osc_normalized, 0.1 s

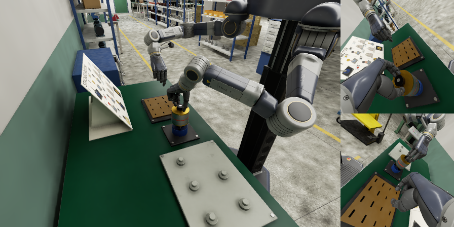R 479 -229 155, 0 0 -100, 0 100 0, 14, tips 15 27 124, 15 67 125, 6 43 74, -10 40 66, -21 39 59. L 480 21 151, 0 0 -100, -17 99 0, 37, tips 15 -21 124, 24 -73 125, 6 -73 125, -9 -40 61, -22 -39 55. Base. Camera 745 612 564, -28 -77 -58, -94 35 -1

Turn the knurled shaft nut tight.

[0.000, 0.000, 0.000, 0.000, 0.000, 0.000, 0.72, 0.000, 0.000, 0.000, 0.000, 0.000, 0.000, 0.000, 0.000, 0.000, 0.000, 0.000, 0.000, 0.000, 0.000, 0.000, 0.001, 0.003, 0.000, 0.003, 0.000, 0.313, 0.22, 0.000, 0.000, 0.000, 0.000, 0.000, 0.000, 0.000, 0.000, 0.000, 0.000, 0.000, 0.000, -0.001, 0.000, 0.008, 0.000, 0.000, 0.000]
